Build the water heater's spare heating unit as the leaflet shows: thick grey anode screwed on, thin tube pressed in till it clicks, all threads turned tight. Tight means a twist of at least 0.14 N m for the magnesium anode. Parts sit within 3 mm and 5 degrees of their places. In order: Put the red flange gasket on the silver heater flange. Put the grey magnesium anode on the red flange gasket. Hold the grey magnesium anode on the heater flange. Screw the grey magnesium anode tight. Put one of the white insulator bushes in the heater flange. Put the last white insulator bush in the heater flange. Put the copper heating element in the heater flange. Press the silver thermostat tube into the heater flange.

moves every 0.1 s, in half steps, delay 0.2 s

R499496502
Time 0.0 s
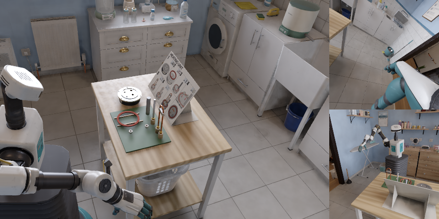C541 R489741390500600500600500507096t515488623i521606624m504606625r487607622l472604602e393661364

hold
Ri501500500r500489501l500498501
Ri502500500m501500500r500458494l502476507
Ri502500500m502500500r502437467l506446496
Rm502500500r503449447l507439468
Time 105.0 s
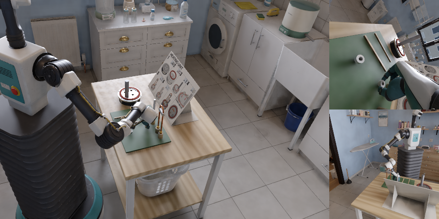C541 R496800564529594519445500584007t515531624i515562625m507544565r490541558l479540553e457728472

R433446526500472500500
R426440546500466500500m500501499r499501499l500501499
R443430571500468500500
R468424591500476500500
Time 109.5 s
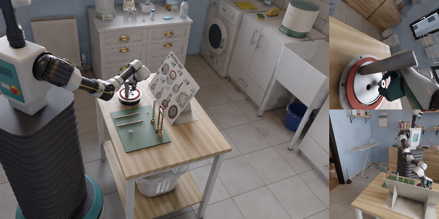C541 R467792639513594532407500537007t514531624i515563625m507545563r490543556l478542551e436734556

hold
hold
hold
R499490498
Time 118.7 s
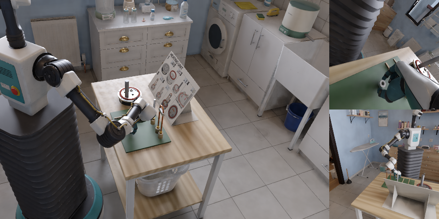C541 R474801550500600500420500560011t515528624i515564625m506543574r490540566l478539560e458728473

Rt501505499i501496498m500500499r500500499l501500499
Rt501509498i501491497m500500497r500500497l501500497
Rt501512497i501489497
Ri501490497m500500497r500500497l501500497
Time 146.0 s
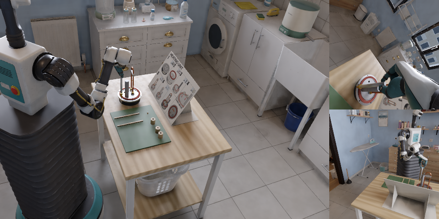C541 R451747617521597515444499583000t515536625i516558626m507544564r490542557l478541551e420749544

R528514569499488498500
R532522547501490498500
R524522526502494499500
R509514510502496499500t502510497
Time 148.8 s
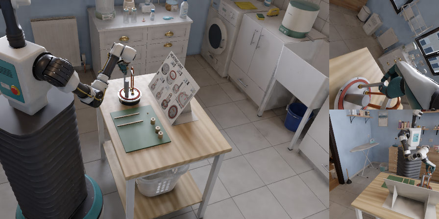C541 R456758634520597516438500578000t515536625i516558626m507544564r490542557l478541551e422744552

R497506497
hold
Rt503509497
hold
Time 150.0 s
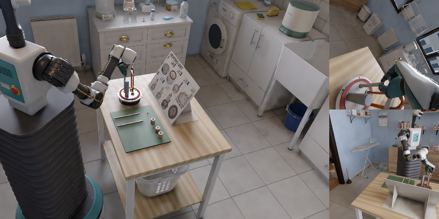C541 R456760633520597516438500578000t516538624i516557626m507545564r490543557l478542551e422745550

R498508499t502519493i503481492
R498510499t502523491i504478490
R498512499t503526489i505474488
R498514499t504529487i506471486
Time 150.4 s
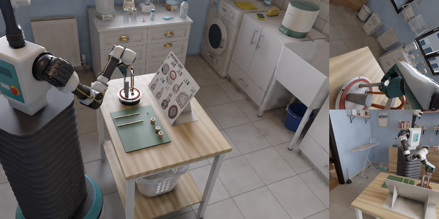C541 R456760633521596517438499578000t516537624i516557626m507545562r490544555l478542550e422745550

R498516499t505531485i506468483m500500501
Rt505533484i507467482
R498518499
hold
R499520498
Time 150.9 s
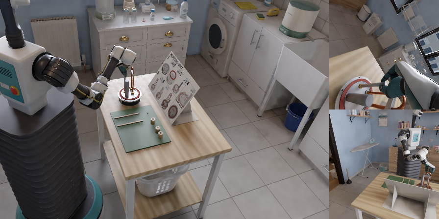C541 R456761633521596518438499578000t515538624i516557626m507545563r490544555l478542550e422745550

R499520498
R499498502500500500500
R500498500498500501500
hold
hold
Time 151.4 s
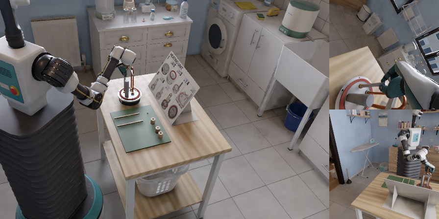C541 R456761633521596518438499578000t515538624i516557626m507545563r490544555l478542550e422745550

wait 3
R499496498
R499492498t504533483
hold
R498492501
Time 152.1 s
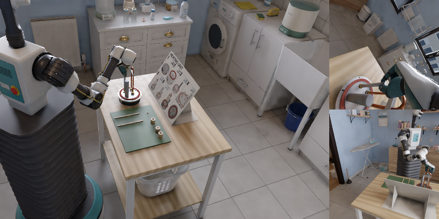C541 R456761633520596517438499578000t515538624i516557626m507545563r490544555l478542550e422745550

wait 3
R498490501
hold
R498488501
R498496499
hold
hold
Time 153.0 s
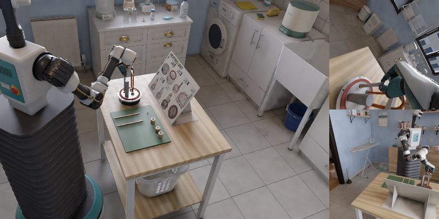C541 R456761633520596517438499578000t515538624i516557626m507545563r490544555l478542550e422745550

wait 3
R498496501t501522491i504478490
Rt500505498i501494498
Rt500498500i499501500
Rt500497500i499503500
Rt500494500i499506500m500500501r500499501l500499501
Rt499491500i499509499m500498504r500498504l501498504
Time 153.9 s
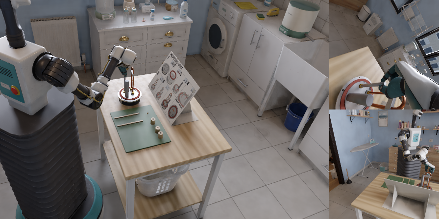C541 R456760633520596517438499578003t516535624i516559626m507545563r490544555l478542550e422745550

R498498499498500501500i499507499m500497505r500498507l501497504
Rt500496500i500503500m500500505r500499504l500499504
Rm500500503
Rt500501500m500500502r500500502l500500502
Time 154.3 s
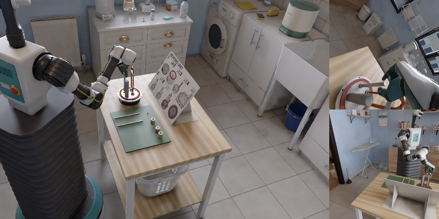C541 R456761633520597516438500578013t515527624i515567625m507543567r490541560l478540554e422745550

R498490499m499500502
R498470499m499500502l501500502
R495452510m500500502r500500502
R486446539498502501500m500500502r500500502l500500502
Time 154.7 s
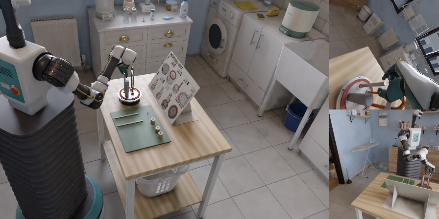C541 R456759633520597516438500578013t515527624i515567626m506543570r490541563l478540557e422745551

R477452573m500500502
R473458595497502503500m500500502r500499501l500500501
R474462603m500500502r500499501l501500501
R476464598500498500500
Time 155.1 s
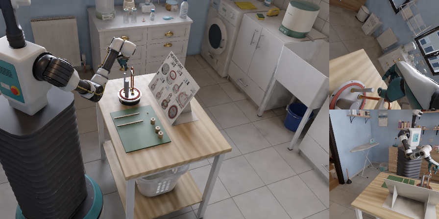C541 R453750644519597515439500579013t515527624i515567626m506543573r490541565l478540559e421736562

R477466592503498497500r500500501l501499501
R477466579
R477468565
R481470549503500497500
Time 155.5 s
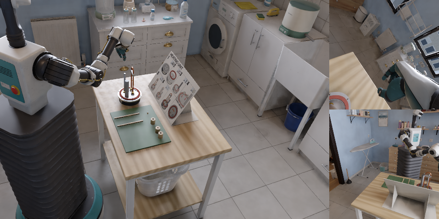C541 R450745662519597515438500578013t515527624i515567626m506543574r490540566l479539560e419722574

R485478534
R490486517
hold
hold
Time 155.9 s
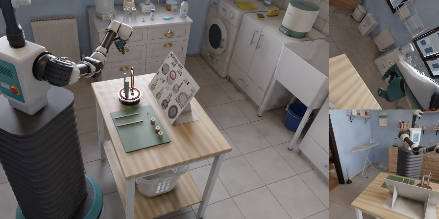C541 R447741670520597516438500578013t515527624i515567626m506543574r490540566l479539560e419715579

hold
hold
hold
hold
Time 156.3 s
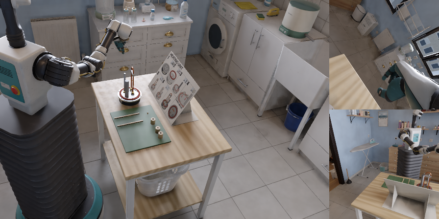C541 R447741670520597516438500578013t515527624i515567626m506543574r490540566l479539560e418715579

hold
hold
hold
hold
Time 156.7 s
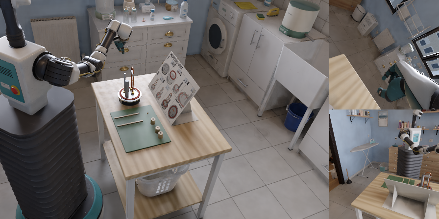C541 R447741670520597516438500578013t515527624i515567626m506543574r490540566l479539560e418715579

done
